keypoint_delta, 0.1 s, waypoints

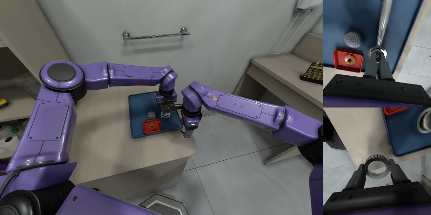R 111 480 304, 0 100 0, -9 0 100, 59. L 22 495 434, 0 100 0, 97 0 23, 11. Base. Head 16 48. Camera 565, 0 74 67, 100 0 0

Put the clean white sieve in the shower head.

R499500500500500508503500491 L504505483490498530498498532 B500500500 E499500
